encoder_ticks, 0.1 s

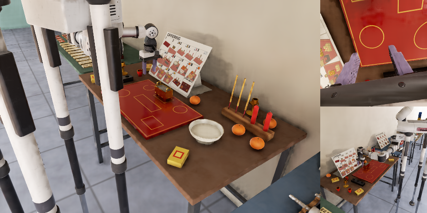R joints -75 85 93 113 100 91 67, 676 158 126, 2 8 -100, -96 27 0, 56. Torso joints 689. Base. Camera -311 -653 631, 69 52 -50, 60 -80 1
1198,3019,3107,3333,3181,3082,2812,56,689,0,0,2048

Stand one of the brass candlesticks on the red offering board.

1178,3035,3109,3263,3190,3067,2877,56,689,0,0,2048
